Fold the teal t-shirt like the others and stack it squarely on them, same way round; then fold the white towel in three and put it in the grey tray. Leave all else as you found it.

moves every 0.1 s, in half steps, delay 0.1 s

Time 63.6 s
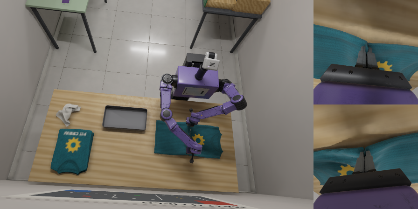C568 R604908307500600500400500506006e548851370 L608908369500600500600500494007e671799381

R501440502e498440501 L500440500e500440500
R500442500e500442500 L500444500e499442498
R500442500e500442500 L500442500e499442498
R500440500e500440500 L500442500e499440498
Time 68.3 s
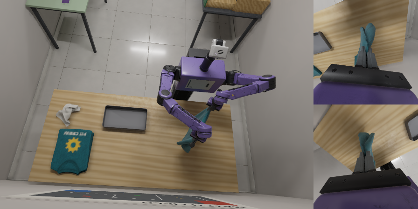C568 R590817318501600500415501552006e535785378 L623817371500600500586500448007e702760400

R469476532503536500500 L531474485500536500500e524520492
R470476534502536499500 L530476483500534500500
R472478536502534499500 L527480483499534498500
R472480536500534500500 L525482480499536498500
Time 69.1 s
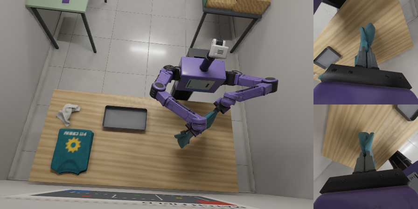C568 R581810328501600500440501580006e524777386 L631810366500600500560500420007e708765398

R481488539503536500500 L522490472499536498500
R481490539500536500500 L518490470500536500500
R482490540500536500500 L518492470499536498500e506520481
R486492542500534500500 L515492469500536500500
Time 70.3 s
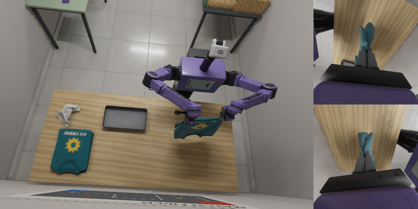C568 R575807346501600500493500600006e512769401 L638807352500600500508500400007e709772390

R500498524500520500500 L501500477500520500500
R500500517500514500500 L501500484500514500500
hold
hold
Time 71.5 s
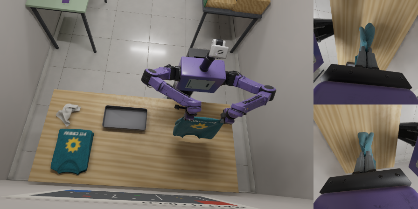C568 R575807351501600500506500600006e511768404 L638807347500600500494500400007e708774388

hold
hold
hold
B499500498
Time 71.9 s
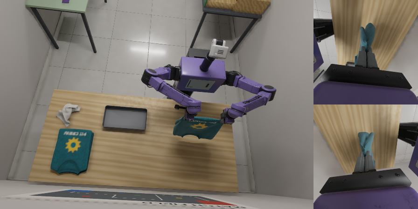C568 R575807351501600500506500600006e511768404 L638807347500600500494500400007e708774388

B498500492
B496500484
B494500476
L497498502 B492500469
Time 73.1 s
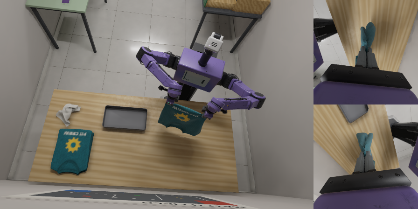C568 R546807379501600500536500593006e502768446 L605807356500600500464500407007e686774374

B478502418
B478502415
B477502412
B477502411
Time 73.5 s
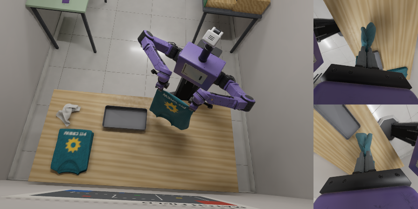C568 R531807405500600500557500582006e503768479 L583807369500600500444500417007e667774368

L500500500 B476502409
B476502408
B475502408
B475502407
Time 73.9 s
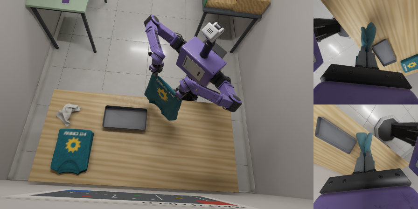C568 R523807433500600500574500567006e513768515 L566807386500600500427500432007e644774367

B476502408
B477502410
B477502413
B477502416
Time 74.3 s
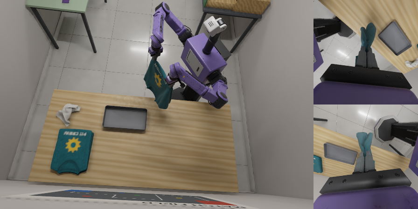C568 R521807466500600499589500547006e533768548 L551807410500600500412500453007e622774371

B478502418
B480502422
B481502427
B482502432
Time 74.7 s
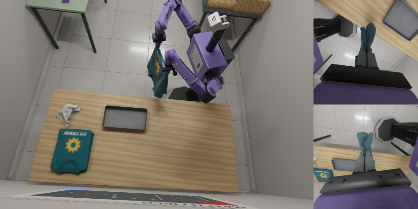C568 R528807498500600499597500523006e557768572 L543807437500600500403500476007e604774380

L500500497 B483502438
R500500497 B485501443
B487501450
R500500497 B488501455
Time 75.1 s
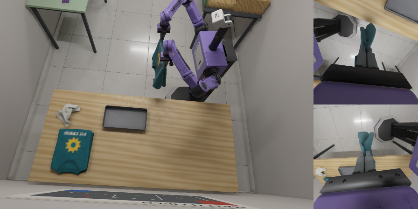C568 R537807519500600499600500506006e580768587 L541807455500600500400500493007e591774390

L500500497 B490501461
B492501469
L500500497 B494501476
R498500497 B496501483
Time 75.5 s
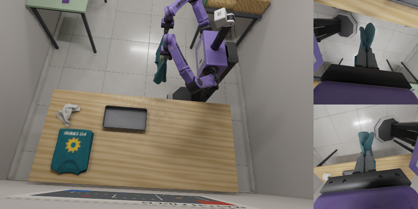C568 R544807530500600499600500495006e595768594 L542807466500600500400500504007e584774397

L499500496 B498501490
R498500497 B500501497
B504501499
B510501500
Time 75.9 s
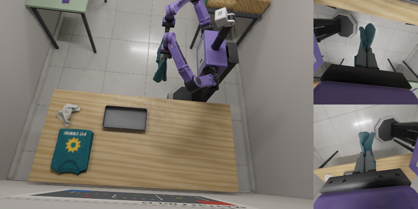C568 R546807532500600499600500493006e599768595 L542807468500600500400500506007e582774398

B517501499
B523501497
B529500495
R496500501 B534500494
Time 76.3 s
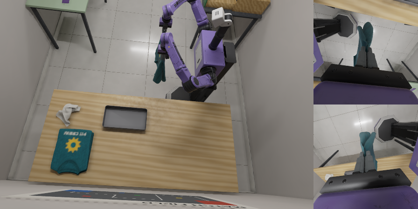C568 R538807531500600500600500494006e592768595 L535807467500600500400500505007e577774398

B539500495
B544500496
B549500496
B553500495
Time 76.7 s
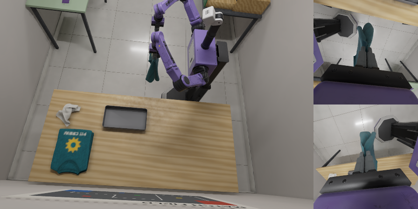C568 R523807532500600499600500494006e577768596 L519807468500600500400500505007e562774399

B558500496
B562499496
B566499496
B569499497
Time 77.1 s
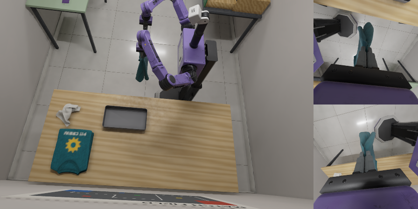C568 R499807533500600500600500494006e555768597 L496807470500600500400500505007e540774400

B572499499
B575499499
B577499499
B579499500
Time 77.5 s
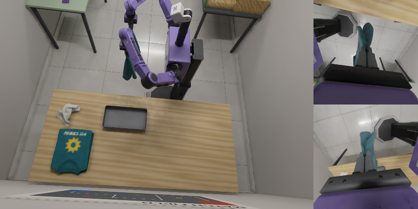C568 R474807534500600499600500493006e527768598 L470807471500600500400500506007e511774401

B580499501
R500500500 B581499502
B581500502
B581500502
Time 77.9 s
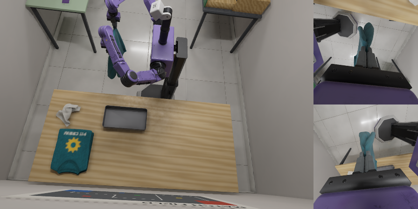C568 R438807536500600499600500493006e495768600 L434807473500600500400500506007e479774403

B581500502
B581500501
B579500501
B577500501
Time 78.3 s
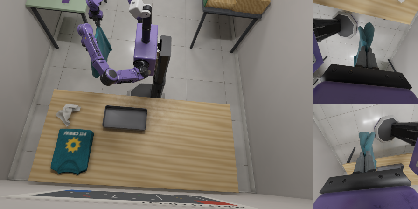C568 R406807537500600499600500494006e463768601 L402807474500600500400500505007e447774404

B575500500
B573500501
B570500500
B567500501
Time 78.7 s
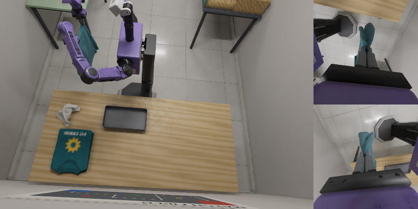C568 R376807538500600499600500494006e432768602 L372807475500600500400500505007e417774405

B564500500
B560500500
B555500500
B550500501
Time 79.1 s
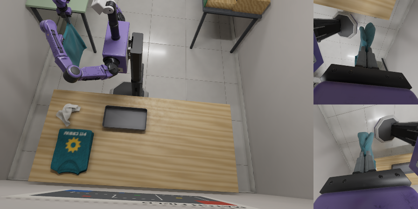C568 R353807539500600499600500494006e406768603 L350807476500600500400500505007e391774406

B545500501
B541500500
B535500500
B530500500
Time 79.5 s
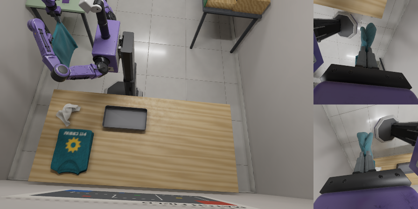C568 R333807540500600499600500494006e388768604 L330807477500600500400500505007e373774407

B524500500
B519500500
B512500500
B506500500
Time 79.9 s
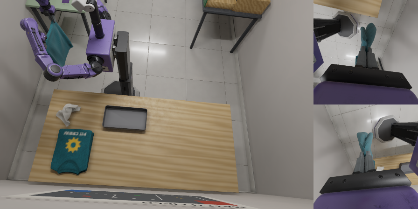C568 R324807540500600499600500494006e377768604 L321807477501600500400501505007e362774407

B502500502
B502500507
B504500515
B506500523
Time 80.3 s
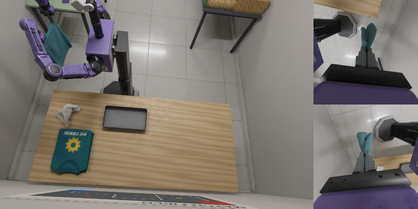C568 R323807540500600499600500495006e375768604 L320807476500600500400500504007e361774407

B508500530
L496500495 B510500537
R500500497500498500500 B512500544
B513500551
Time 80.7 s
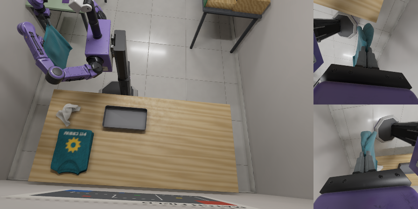C568 R316807530500600499600500503006e364768600 L319807467500600500400500496007e365774402

R500498497 B515500557
L500500497 B517501563
B519501568
B520501573
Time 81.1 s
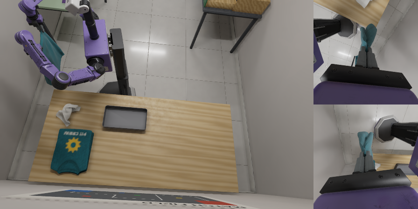C568 R307807511500600499598500520006e345768588 L320807449500600500402500480007e376774393

R500500497 B521501577
B522501582
R503500498 L504498499500498500500 B522502586
Le498506497 B523502589
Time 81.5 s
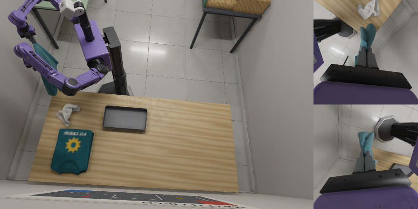C568 R300807484500600499591500540006e320768568 L326807426500600500409500459007e392774384

L503500498 B524502591
B525502591
B525502593
B525502594
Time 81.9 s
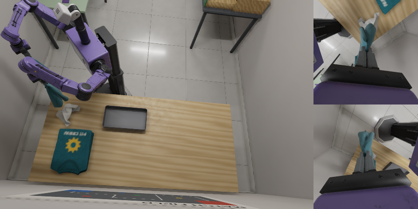C568 R299807452500600499578500562006e298768539 L339807402501600500422501437007e412775377

B525502593
B525502592
R503498500 B524502590
B524502589
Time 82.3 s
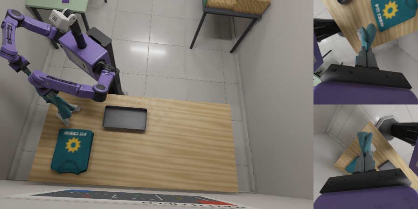C568 R306807419501600500560500580006e284768503 L357807382500600500440500420007e435775376

B523502586
L501498502 B522502581
B521502577
B520502572
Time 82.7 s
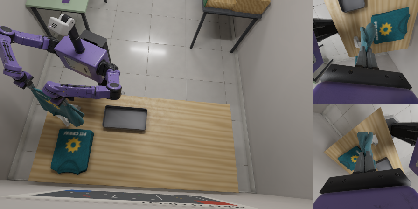C568 R320807392501600500540500592006e279767468 L379807367500600501461501408007e456775380

R500498503 L500498503 B518502567
B516501561
B515501555
B514501549
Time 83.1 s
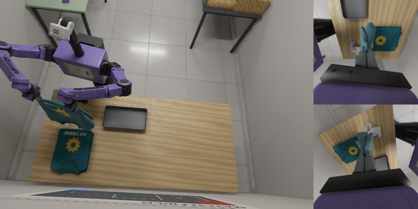C568 R334807375501600500524500597006e281767440 L395807360500600501476501403007e471775387

B512501543
R498500501 L498500501 B510501536
B508501529
B506501521
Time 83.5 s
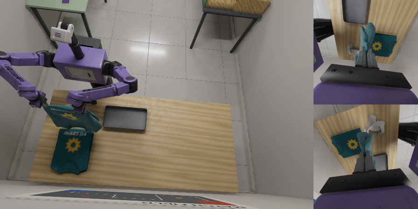C568 R346807363501600500511500599006e285767421 L409807357500600501490501401007e480775393

R498498504 L497498502 B503501514
R495498504
hold
hold
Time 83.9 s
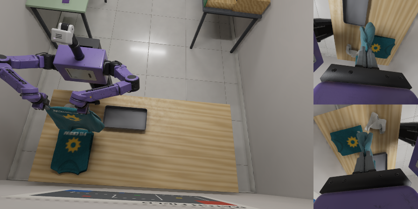C568 R350807361501600500508500600006e287768415 L413807357500600501493501400007e483775396

hold
hold
hold
B500500500
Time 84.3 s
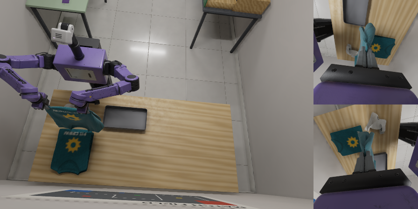C568 R349807361501600500508500600006e287768415 L413807357500600500493500400007e483775396

hold
hold
hold
hold
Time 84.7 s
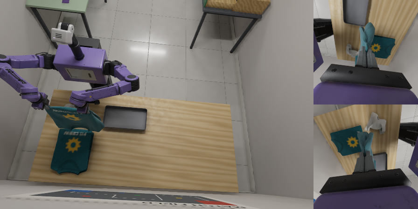C568 R349807361501600500508500600006e287768415 L413807357500600500493500400007e483775396

hold
hold
hold
hold
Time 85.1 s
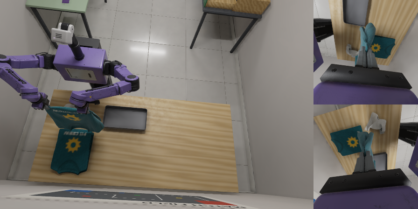C568 R349807361501600500508500600006e287768415 L413807357500600500493500400007e483775396

hold
hold
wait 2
R498500494497500500500 L498500494497500500500
R494500485496500501500 L495500486496500501500
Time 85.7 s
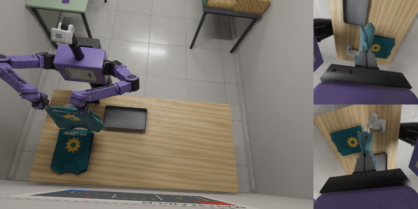C568 R349807361501600500508500600006e287768415 L413807357500600500493500400007e483775396

R490500470493498500500 L490500473493500500500
R487500458488498501500 L486500461488498501500
R484502447486498501500 L482502449486498501500
R481502437481498501500 L479504441483498500500
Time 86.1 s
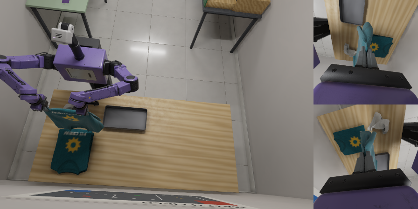C568 R348807357500600496507504600006e287768415 L411807353500600496493496400007e482775394

R479504434481498501500 L477504438481498501500e477516475
R479504431480498503500 L477504435480498503500
R479504431481498501500e497522480 L479504434480498503500
R479504431480498503500e497524480 L480506435478500501500
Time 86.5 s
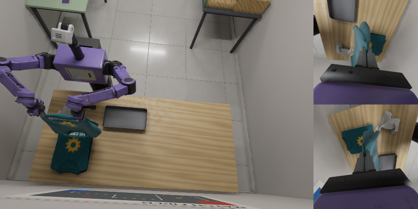C568 R345808347500599487506513599006e287770412 L408807343499599487494487401007e478776391

R479504431478498501500 L482506434478500501500
R480506433478500501500 L480506435478500501500
R480506433478500501500 L480506435480498503500
R483506433480498500500 L480506435480498503500
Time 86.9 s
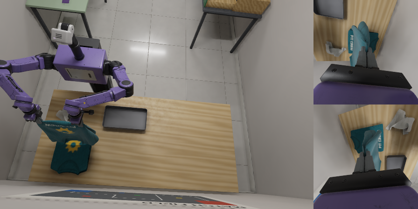C568 R342809336499597476506524597006e286774409 L405809333499597477494477403007e474779388

R482506431480498503500 L482506434480498503500e477520479
R484506430480498503500 L483506433478498501500e477522479
R485508432480498503500 L483508433478500501500
R485508432478498501500 L484508435478500501500
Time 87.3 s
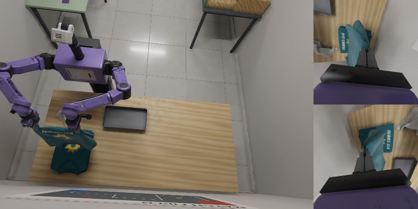C568 R339810325498594467505533594006e287776407 L402810323499594467496467406007e471782385

R486508433478498501500e500524483 L484508435478500501500
R486506433477500499500e500524483 L486506433477500502500
R486506433476500500500e500524483 L486506433476500500500
R488508432476500500500e499522486 L488508432474500502500
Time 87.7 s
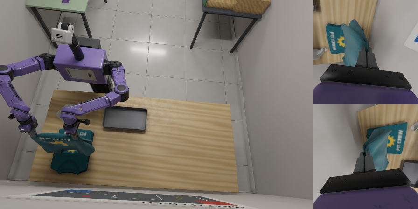C568 R336811315498590457504543590006e287779404 L399811312498590457496457410006e467785382

R488508432474500502500e499522486 L488510432474500502500
R488510432474500502500 L488510432474500502500
R488510432473500500500 L488510432474500502500
R486512433473500500500 L486510433474500502500e483524487
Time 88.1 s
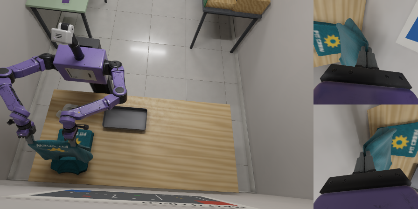C568 R334813304497584446503554584006e288783401 L397813302498584446496446416006e464788380

R486512433473500500500 L486512433474500502500e483524487
R487514435474500502500 L487514435473500500500e483526487
R489514434474500502500 L489514434473500500500e485524489
R489516434474500502500 L489516434473500500500
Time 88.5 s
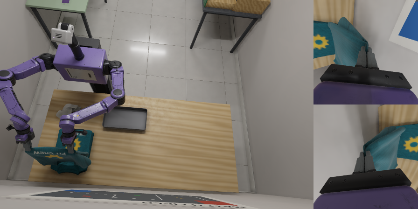C568 R332815294497576435503565576006e288786399 L395815292497576435497435424006e461791378

R490514435473498500500 L489516434474500502500
R490516435473500500500 L489516434474500502500
R488516437473500500500 L489516434472500503500
R490518438476500500500e510530483 L488516437474500502500
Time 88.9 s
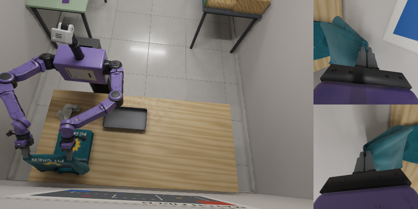C568 R330817284497567425503575567006e289789397 L393817281497567426497426433006e458794376

R490516443476500500500 L491516440474500502500
R494514448478500501500 L491514447477500502500
R494510458481500501500 L494510458481500501500
R496508468486500501500 L495508469486500501500e486518495
